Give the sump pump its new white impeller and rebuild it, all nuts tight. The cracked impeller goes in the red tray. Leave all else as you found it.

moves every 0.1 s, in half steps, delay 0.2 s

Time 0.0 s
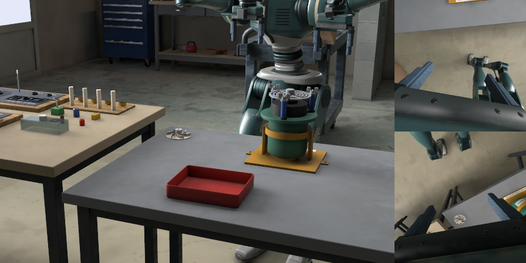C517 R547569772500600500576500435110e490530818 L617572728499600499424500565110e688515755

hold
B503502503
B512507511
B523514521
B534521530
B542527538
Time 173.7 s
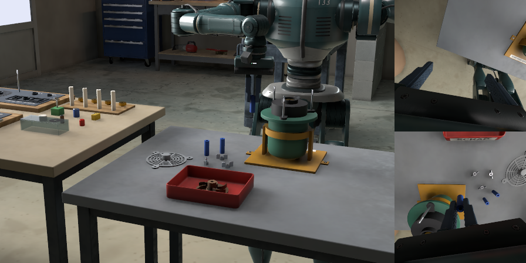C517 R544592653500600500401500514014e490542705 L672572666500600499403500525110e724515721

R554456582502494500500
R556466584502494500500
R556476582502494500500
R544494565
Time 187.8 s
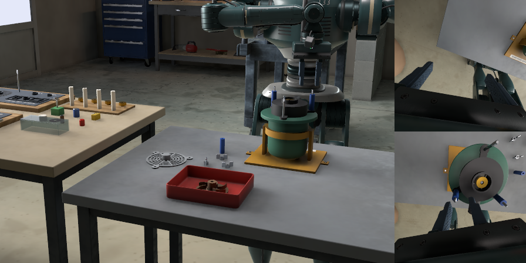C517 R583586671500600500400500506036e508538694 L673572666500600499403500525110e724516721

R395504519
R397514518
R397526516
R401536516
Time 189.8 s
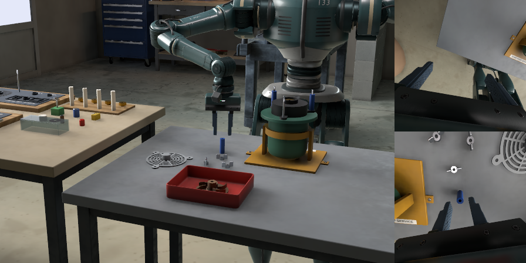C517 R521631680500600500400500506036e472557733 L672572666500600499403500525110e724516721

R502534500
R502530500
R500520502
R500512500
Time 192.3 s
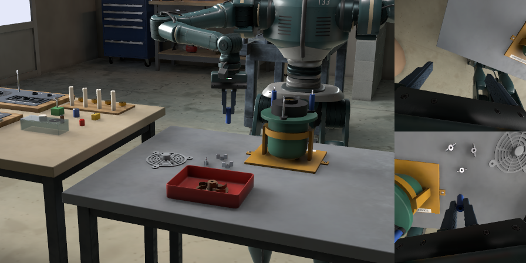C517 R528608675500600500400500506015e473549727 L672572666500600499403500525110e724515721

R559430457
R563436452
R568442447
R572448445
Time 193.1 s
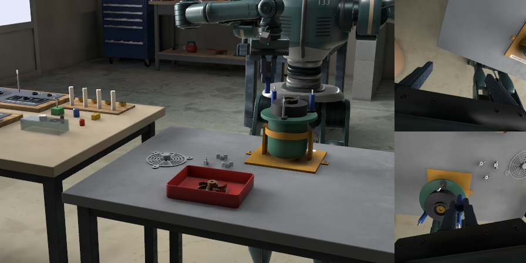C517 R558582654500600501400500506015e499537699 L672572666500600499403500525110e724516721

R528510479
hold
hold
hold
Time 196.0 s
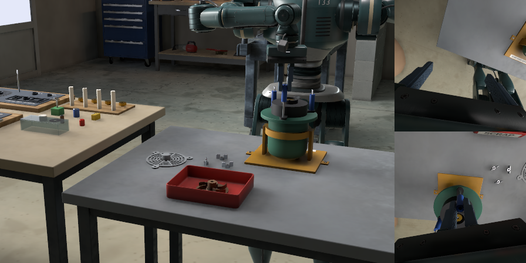C517 R565588649500600500400500506015e506540695 L672572666500600499403500525110e724516721

R504502498
hold
hold
R504504498
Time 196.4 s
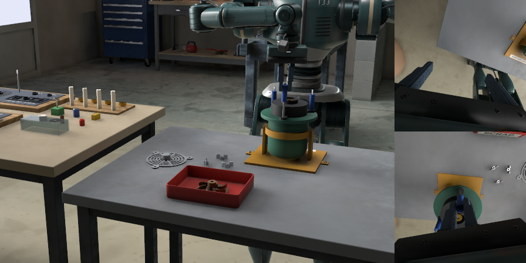C517 R565588649500600500400500507015e506540695 L672572666500600499403500525110e724516721

R502504498
R500504500
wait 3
R502502498
R503502496
hold
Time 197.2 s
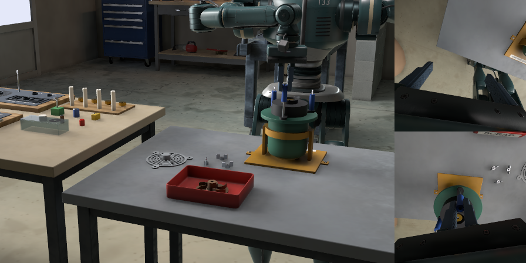C517 R565588649500600500400500506015e506540695 L672572666500600499403500525110e724516721

R503502496
hold
R502504498
R500504500
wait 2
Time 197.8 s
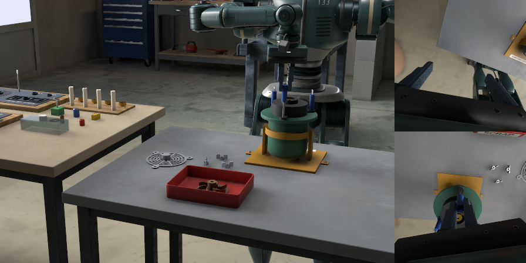C517 R565588649500600500400500506015e506540695 L672572666500600499403500525110e724516721

R498504498
R498502498
R496502498
R494502499
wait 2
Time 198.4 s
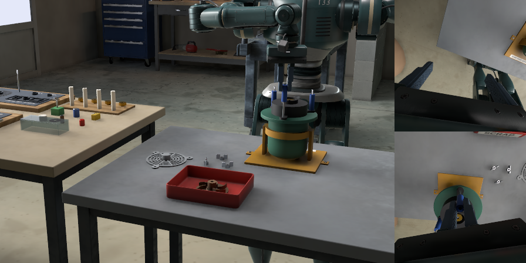C517 R565588649501600500400501506015e505540695 L673572666500600499403500525110e724516721

R498504498
R500504498
hold
hold
R498504500
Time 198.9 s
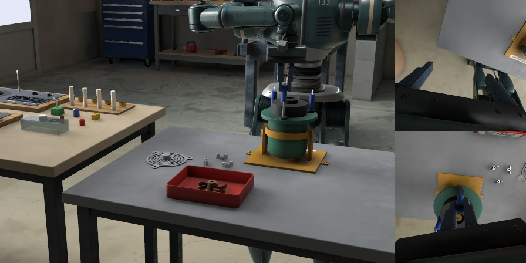C517 R565588649500600500400500506015e506540695 L672572666500600499403500525110e724516721

R498502502
R497502504
hold
hold
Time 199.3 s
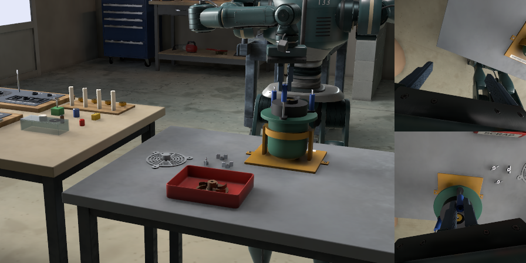C517 R565588649501600500400501506015e505540695 L672572666500600499403500525110e724516721

R496502502
R498502500
R500502498
hold
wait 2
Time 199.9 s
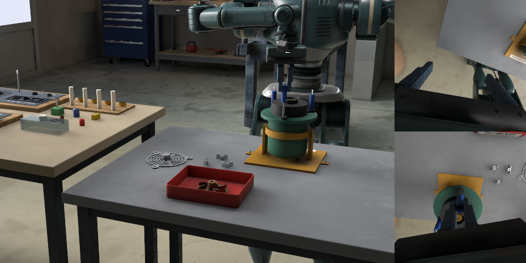C517 R565588649500600500400500506015e506540695 L672572666500600499403500525110e724516721

R498524500
R500546500
R500550500
R500540500
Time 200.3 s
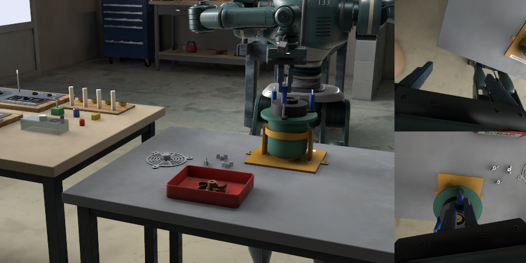C517 R565592649500600500400500506015e505543695 L673572666500600499403500525110e724516721

R500528500
R500516500
hold
hold
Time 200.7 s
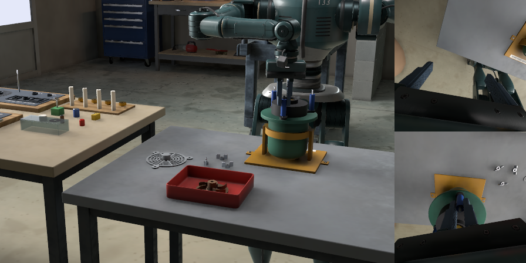C517 R565600649500600500400500506015e505546695 L672572666500600499403500525110e724516721

hold
R500500500500500500531
hold
hold
hold
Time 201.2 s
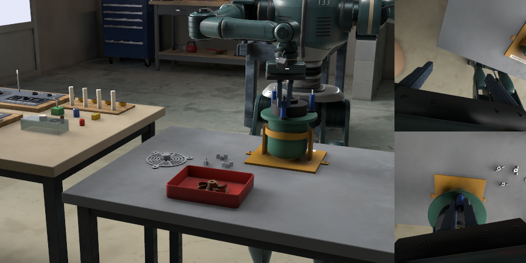C517 R565600649500600500400500506025e505546695 L672572666500600499403500525110e724516721

hold
hold
R500492500
R500478500
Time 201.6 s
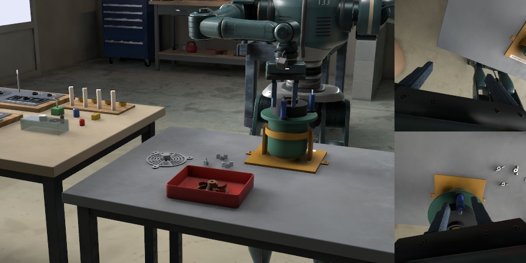C517 R565600649500600500400500506046e505546695 L672572666500600499403500525110e724516721

R500462500
R500450500
R482446504
R451448508
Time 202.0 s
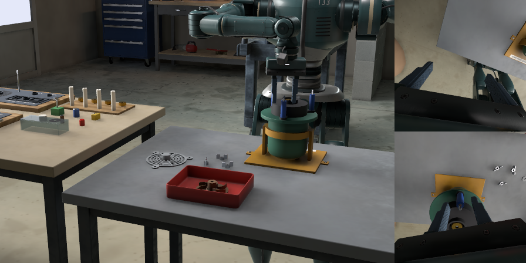C517 R565594649500600500400500506046e505542695 L672572666500600499403500525110e724516721

R421464514
R403492518
R398516520
R395530519
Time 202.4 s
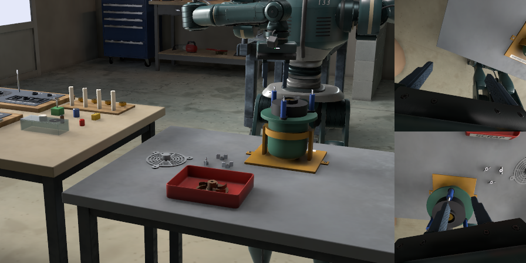C517 R552585651500600500400500506046e494539702 L672572666500600499403500525110e724516721

R397536518
R399540518
R401544518
R403550518
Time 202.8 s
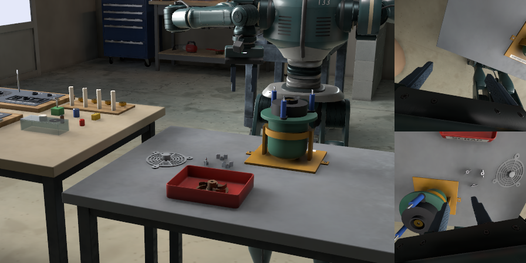C517 R530591655500600500400500506046e481543715 L672572666500600499403500525110e724516721

R405554517e467512556
R407556517
R409558517
R411564517
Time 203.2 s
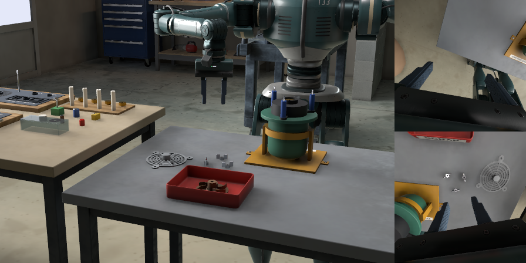C517 R508602658500600500400500506046e473547727 L672572666500600499403500525110e724515721

R415568514
R421574514500500500500
R429580513
R441586509
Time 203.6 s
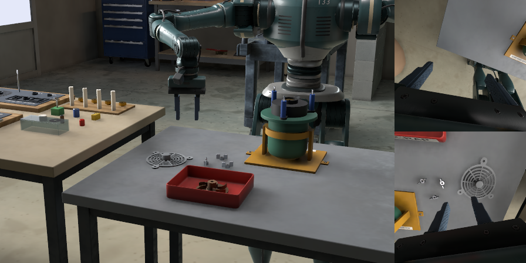C517 R489617661500600500400500506046e470551734 L672572666500600499403500525110e724515721

R457580507
R476566505
R490542501
R498518500
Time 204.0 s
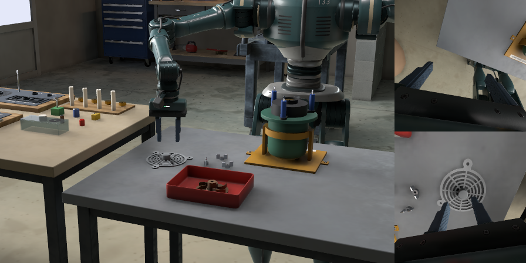C517 R477635663500600500400500506046e471558734 L672572666500600499403500525110e724515721

hold
hold
hold
R500512498
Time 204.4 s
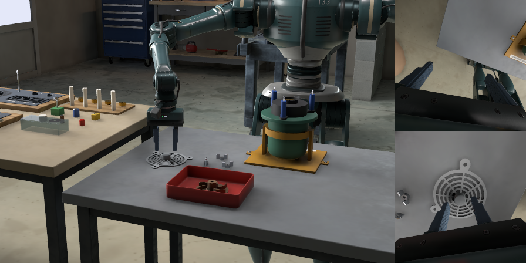C517 R476639663500600500400500506046e472559734 L672572666500600499403500525110e724515721

R502526498
R502528500
R500522502
R500514500
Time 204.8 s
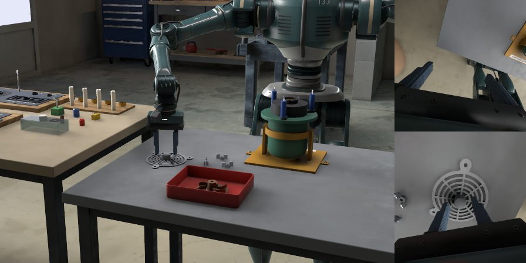C517 R476643663500600500400500506046e473560733 L672572666500600499403500525110e724515721

R500508500
R500504500
hold
hold
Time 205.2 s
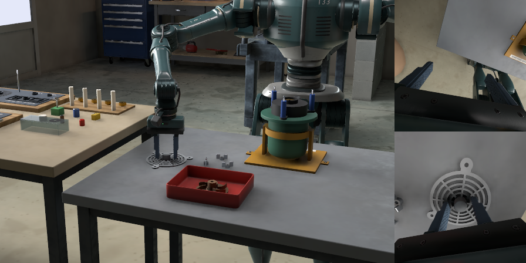C517 R476645663500600500400500506046e473561732 L672572666500600499403500525110e724515721

R500500500500500500460
R500500500500500500460
R500500500500500500460
R500500500500500500464
hold
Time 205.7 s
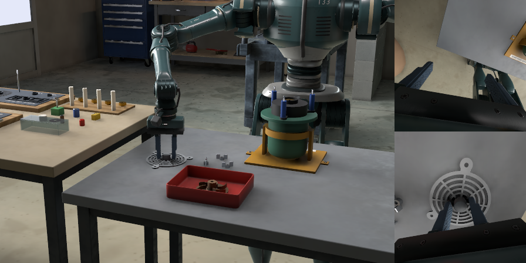C517 R476645663500600500400500506025e473561732 L672572666500600499403500525110e724515721

hold
R500496500
R500480500
R500458500
R504432500
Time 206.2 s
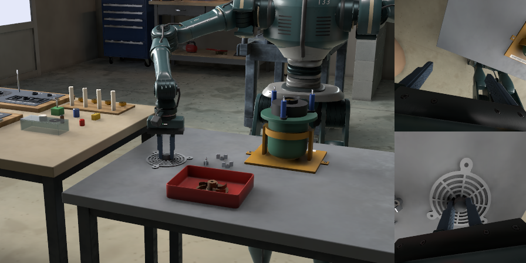C517 R476644663500600500400500506024e473561733 L672572666500600499403500525110e724515721

R510412501e486460514
R522400499e487456512
R536398502
R550404500502498500500
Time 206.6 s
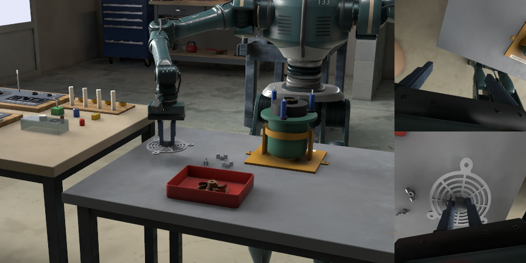C517 R479625663500600499400500506024e470553736 L672572666500600499403500525110e724515721

R563410500
R575418501
R581426500
R589434499500498500500
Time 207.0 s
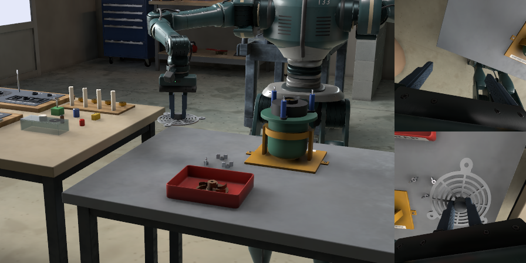C517 R490608663500600500400500506024e469547735 L672572666500600499403500525110e724515721

R595442501
R597450500e517478458
R601458502
R605464501
